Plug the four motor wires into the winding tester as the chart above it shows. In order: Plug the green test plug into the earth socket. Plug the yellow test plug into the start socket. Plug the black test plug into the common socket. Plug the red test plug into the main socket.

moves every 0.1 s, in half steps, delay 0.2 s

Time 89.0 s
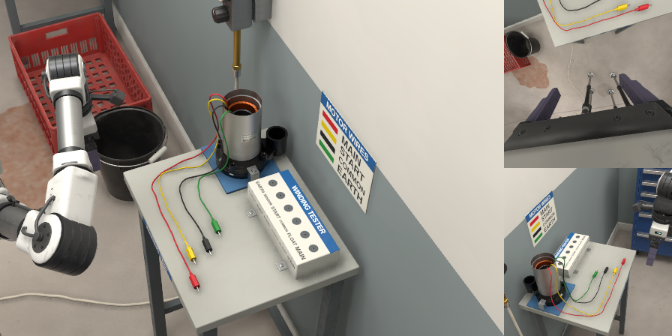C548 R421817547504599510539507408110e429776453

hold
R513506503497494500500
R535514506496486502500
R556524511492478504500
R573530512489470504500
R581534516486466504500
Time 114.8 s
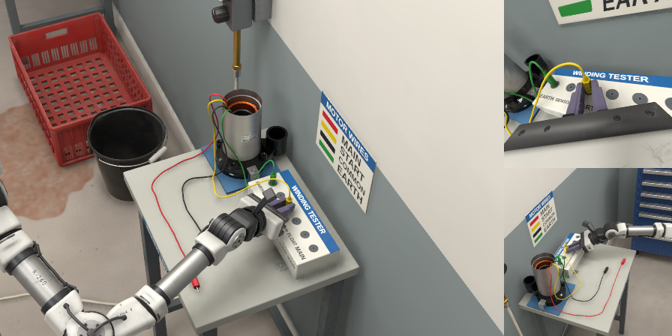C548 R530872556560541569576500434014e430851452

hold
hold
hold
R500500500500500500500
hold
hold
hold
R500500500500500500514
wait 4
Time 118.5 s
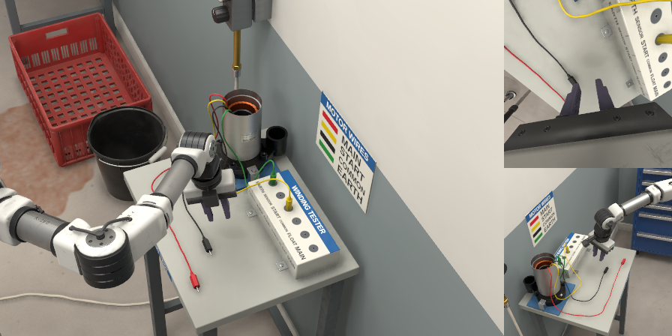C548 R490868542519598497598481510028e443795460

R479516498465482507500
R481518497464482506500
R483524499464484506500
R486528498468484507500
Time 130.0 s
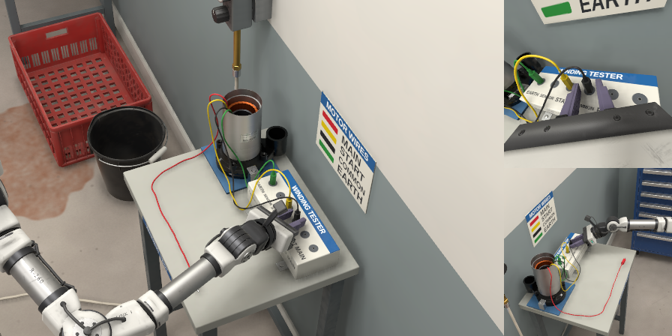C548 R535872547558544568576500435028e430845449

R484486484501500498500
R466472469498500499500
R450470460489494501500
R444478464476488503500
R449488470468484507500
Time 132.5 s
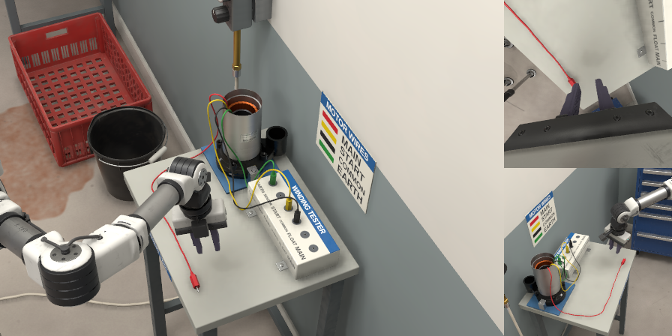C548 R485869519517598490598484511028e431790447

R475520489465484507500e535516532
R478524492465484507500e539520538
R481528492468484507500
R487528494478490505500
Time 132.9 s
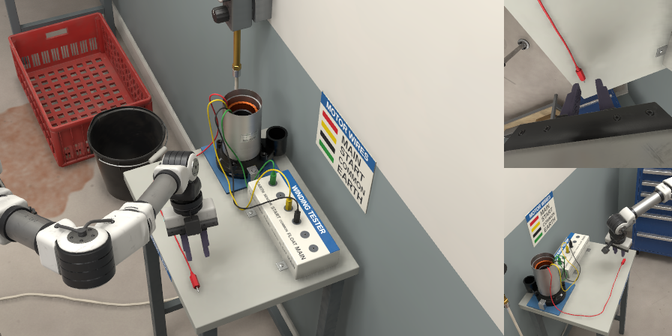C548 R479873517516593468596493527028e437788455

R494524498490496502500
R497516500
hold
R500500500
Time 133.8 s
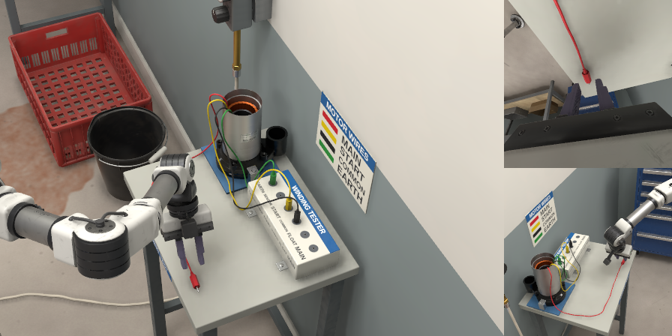C548 R477878515516589457594500533028e442790461

R507540480
R504532485500500500500
R502518491
R501508496
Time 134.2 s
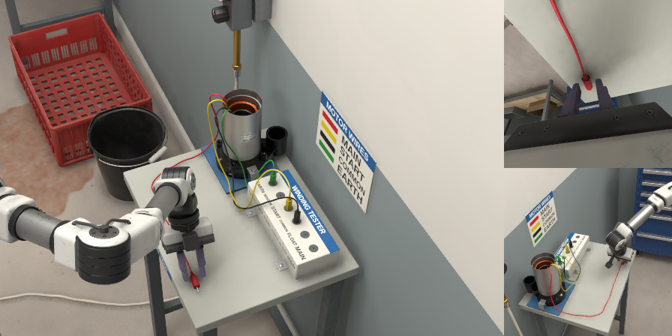C548 R478886511516588455594500534028e443794461

hold
R500500500
R500498500500500500472
hold
R500500500
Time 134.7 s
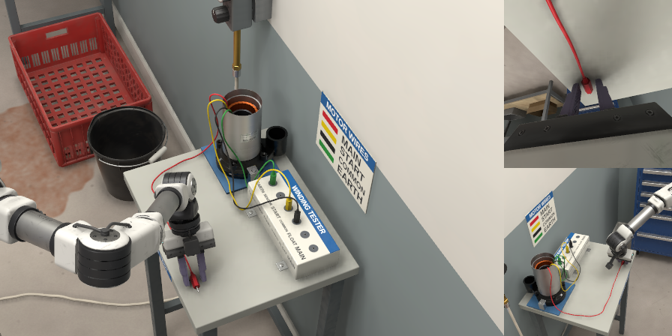C548 R478888511516588456594500534028e443795460

hold
hold
hold
hold
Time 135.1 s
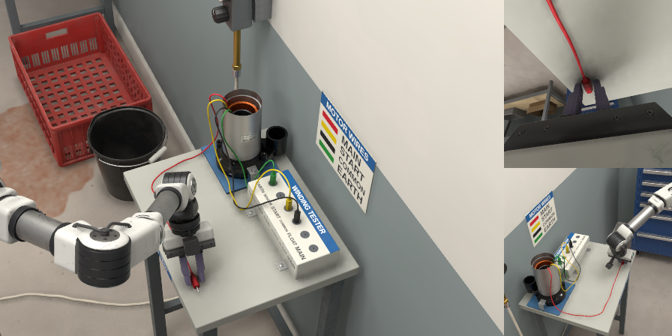C548 R478888511516588456594500534015e443795460

hold
R506476502503502500500
R512450505507504498500
R519440505518508497500
R525448508528514495500
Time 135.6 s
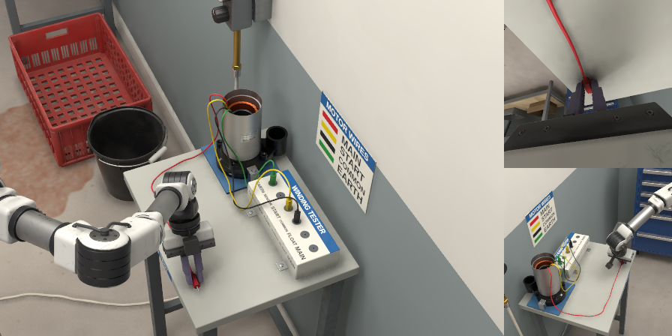C548 R478886511516588456594500533014e442794460

R532454509532516493500
R536460510534518494500
R539464509534518494500
R541466511535518493500
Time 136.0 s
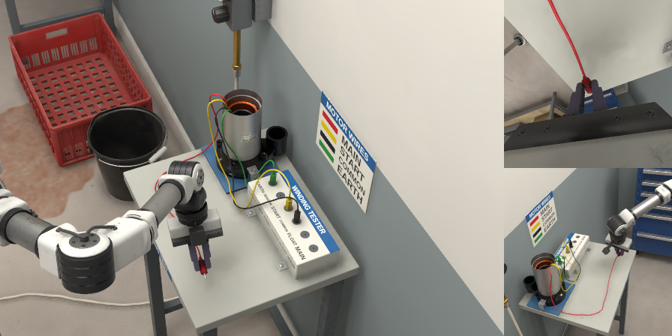C548 R483875513516594471597491524014e436790453

R544468513535516493500
R548468512535516493500
R548472512535518493500
R551474511533518491500
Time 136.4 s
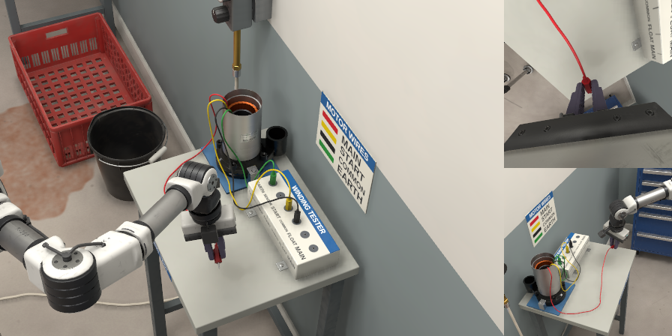C548 R492868515518598493598483508014e430794446

R552476513532518493500
R552478513534518494500
R552482513535518493500
R553484511535516493500
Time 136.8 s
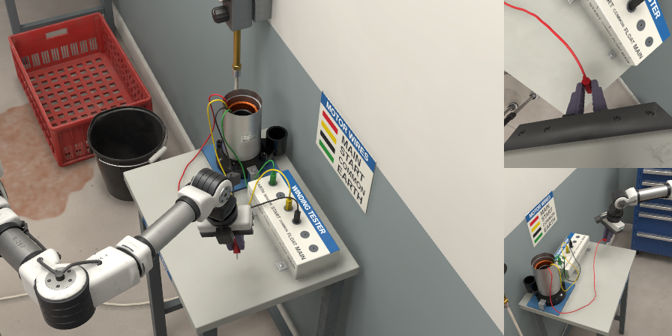C548 R502862518523596514597478491014e428800442

R555486512533516491500
R553488511533518491500
R553490511535518493500
R553494508535518493500
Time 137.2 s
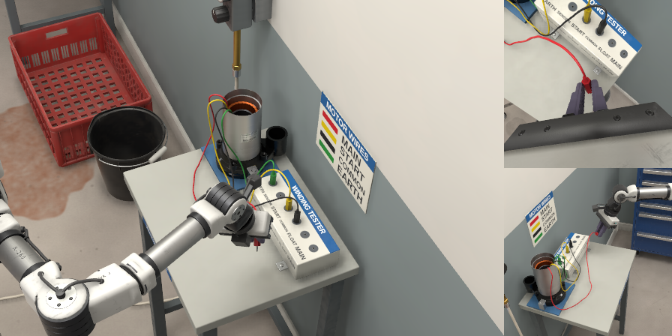C548 R513859520530589534594478474014e428809440

R550496508535518493500
R549498507533518491500
R548502509532518493500
R546504507534518494500
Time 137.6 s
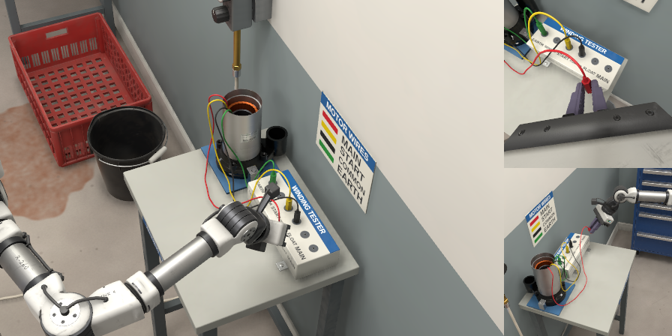C548 R524857523540577550588483457014e428819440

R542508506535518493500
R541512504533518491500
R546520507529516493500
R548528512525512495500
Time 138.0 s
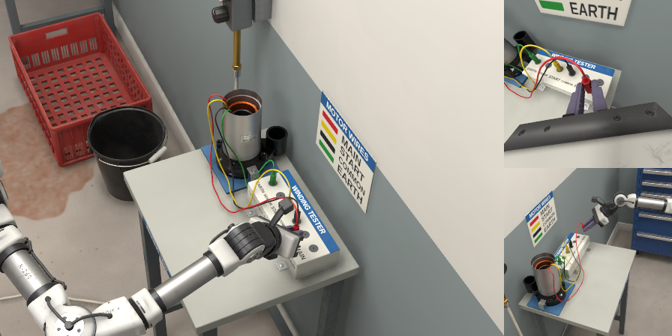C548 R534858525550561562581491443014e427831441

R537530512515508497500
R520524507507504498500
R507510504
R503504500
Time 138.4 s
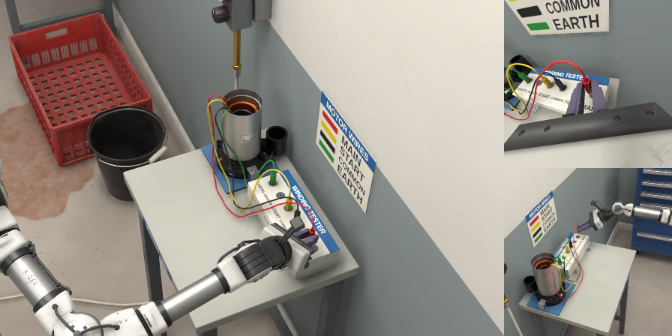C548 R543864527558548566576500435014e428842446

hold
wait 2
R500502500
R500506500
R503510500
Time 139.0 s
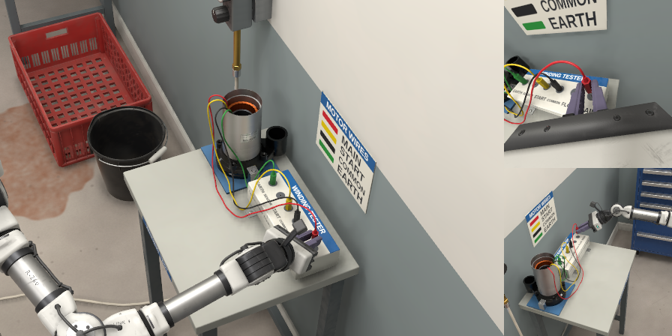C548 R544865527558547567576499434014e429843447

R503512500
R500512500
R500512500
R500512500
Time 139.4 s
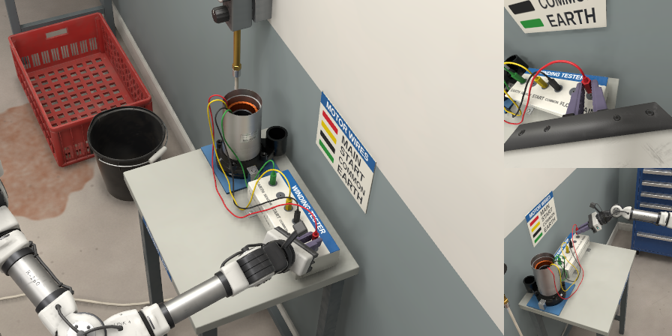C548 R544867527558547567576499435014e429844448

R500512500
R501514498499500502500
R501516498
R503518500
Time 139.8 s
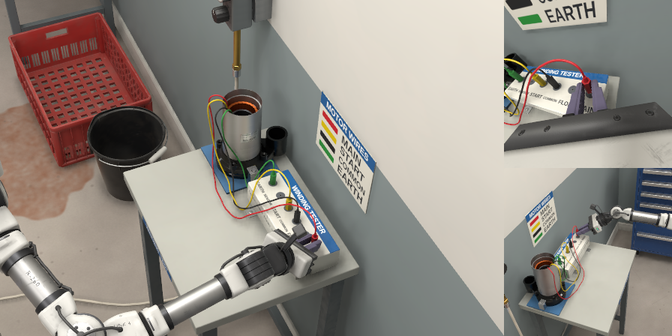C548 R544869527558547567576499435014e429846448

R503522500497500503500
R503520500
R503524500
R503528500
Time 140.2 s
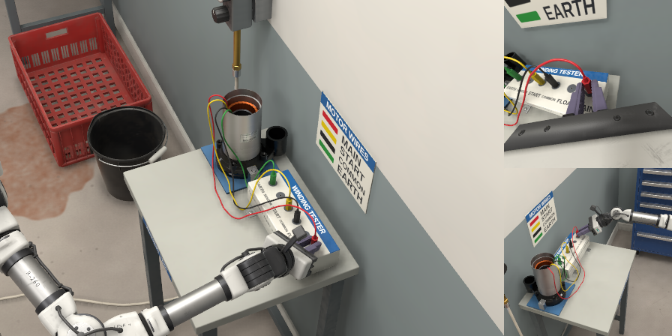C548 R544870527558547567576500435014e429847448

R503532500496502505500
R503536500495502506500
R503540500492500506500
R504542501
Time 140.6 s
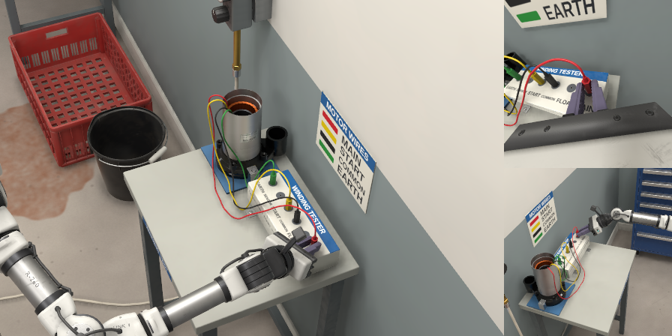C548 R544871527558546567576500435014e428848449

R503540500
R504544501494500508500
R504506501500500500500
hold
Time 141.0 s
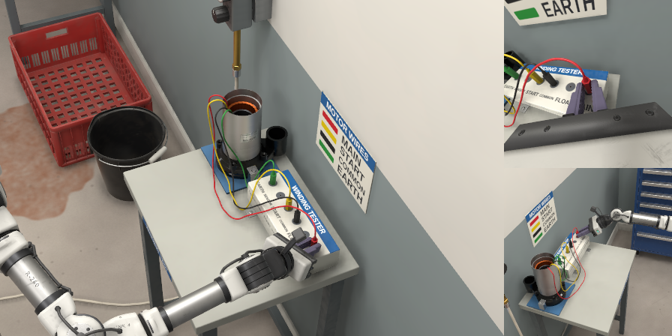C548 R544872527558546567576499435014e428848449

R504506501499500502500
hold
hold
hold
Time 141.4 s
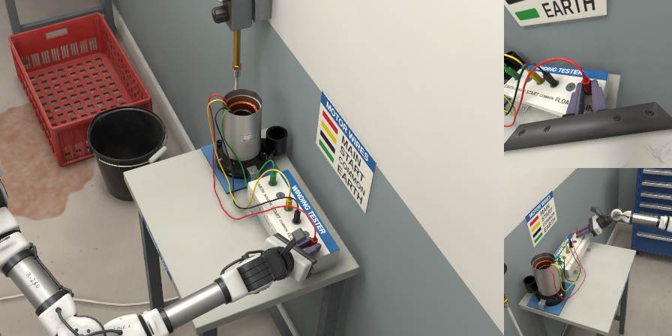C548 R544872527558546567576500435014e428848449

R503502500501502498500
R503500500
R503498500501500498500
R503498500501500498500
hold
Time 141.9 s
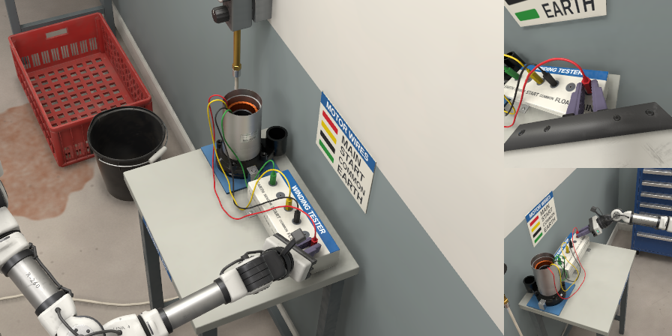C548 R544872527558545567576500435014e428848449

hold
hold
R503496500
hold
hold
hold
R500500500500500500500
hold
hold
hold
R500500500500500500514
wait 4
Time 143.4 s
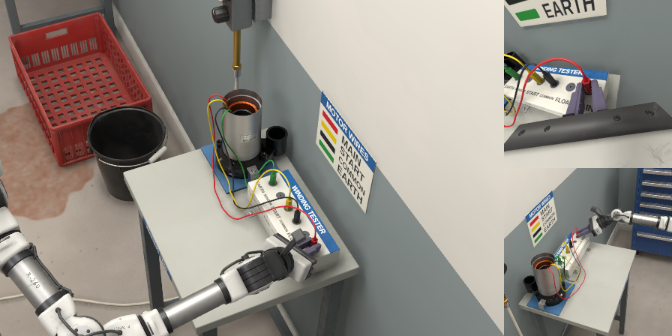C548 R544872527558545568576500435014e428848449

hold
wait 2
R489486485501500498500
R476472469
R464458456495500503500
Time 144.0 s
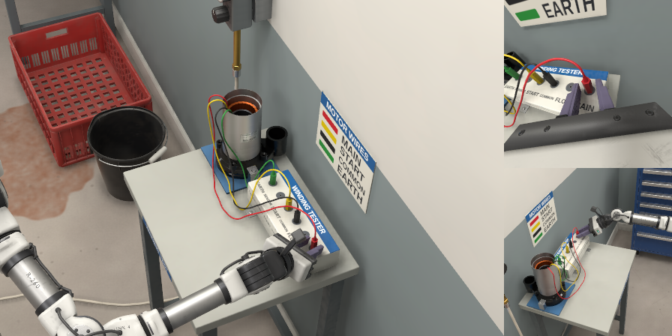C548 R544872527558545568576500435028e428848449

R456450450487500510500
R451442446483500514500
R450438448484500516500
R453434450484498516500
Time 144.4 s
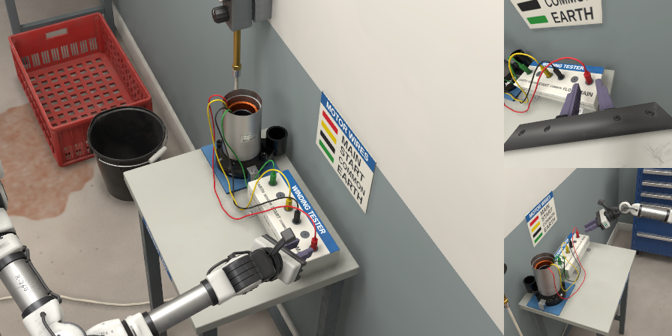C548 R536862517557551565575499434028e422843441

R455432451484498516500
R458434457487498512500
R464440462488500511500
R477458475491500508500
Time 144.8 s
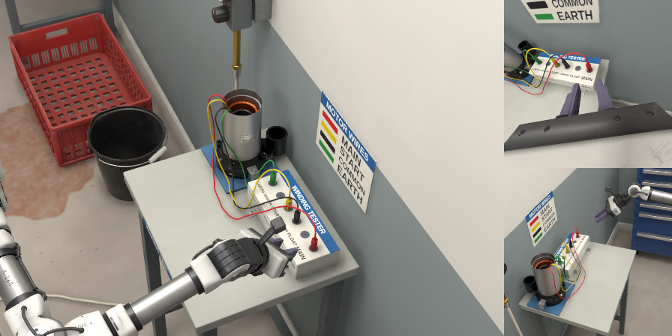C548 R526848506551564558576500435028e417827433

R489476485
R497492495
hold
hold
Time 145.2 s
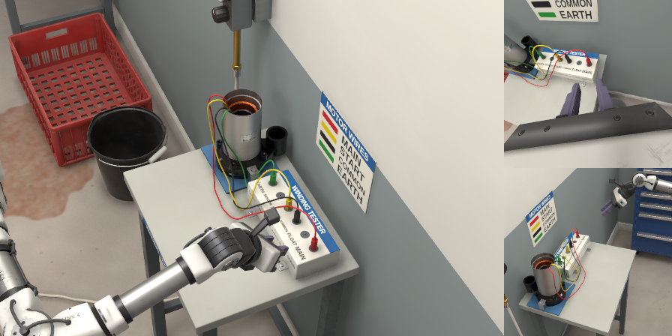C548 R522840501548569555576500434028e414818431

hold
hold
hold
hold
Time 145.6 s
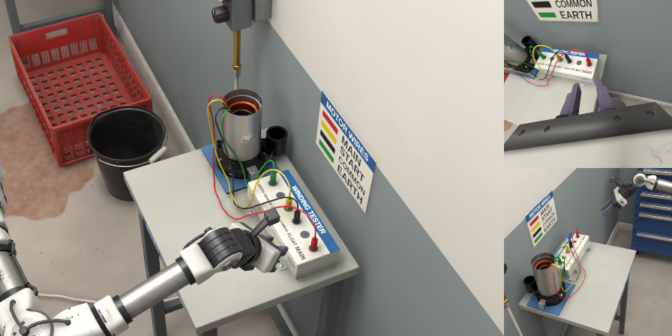C548 R522840501548569555576500435028e414818431

hold
hold
hold
hold
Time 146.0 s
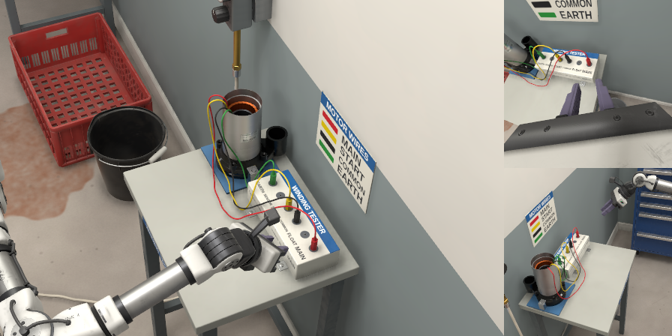C548 R522840501548569555576500435028e414818431

done
